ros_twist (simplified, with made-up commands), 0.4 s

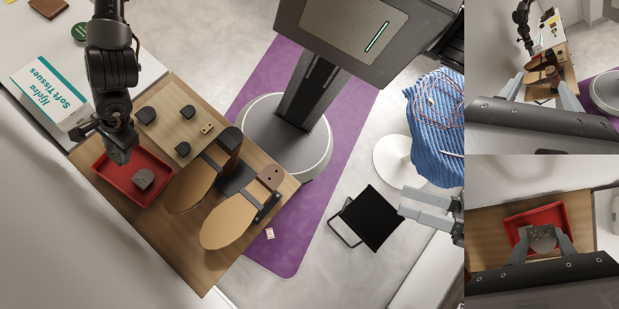R 660 -322 936, 31 -3 -95, -10 -99 0, 53. L 480 263 1194, 11 -91 -41, -75 20 -63, 70. Camera 744 35 1686, -31 -13 -94, -55 84 6

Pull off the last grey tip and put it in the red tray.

right_twist: {linear: {x: 0.016, y: -0.037, z: -0.106}, angular: {x: 0.00, y: 0.00, z: 0.00}}
right_gripper: {position: 0.041}
left_twist: {linear: {x: 0.000, y: 0.000, z: 0.000}, angular: {x: 0.00, y: 0.00, z: 0.00}}
left_gripper: {position: 0.070}
